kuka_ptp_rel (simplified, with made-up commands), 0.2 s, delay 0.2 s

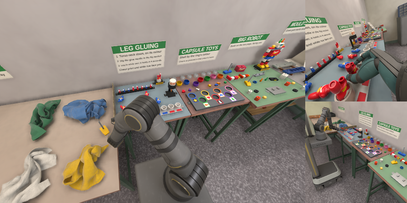R joints -35 41 14 118 89 -82 48, 468 142 843, 91 -4 -40, 0 -100 10, 22, tips 13 14 105, 13 62 105, 6 36 60. Torso joints 471. Base. Head -15 48. Camera 16 139 1442, 65 -17 -74, -26 -97 0

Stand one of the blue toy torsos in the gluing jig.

PTP_REL {A1 -0.43, A2 -2.47, A3 0.98, A4 2.21, A5 1.42, A6 -0.71, A7 -0.12}
GRIP(21.3)
